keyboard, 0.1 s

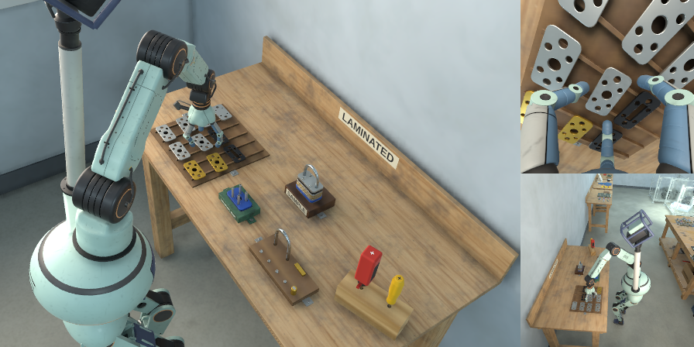R -134 1291 1420, 0 100 0, 78 0 62, 85, tips 0 -38 146, 49 28 147, -49 28 147. Base. Camera 1317, 4 71 70, 100 -5 0

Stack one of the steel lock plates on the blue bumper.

> f3 x1
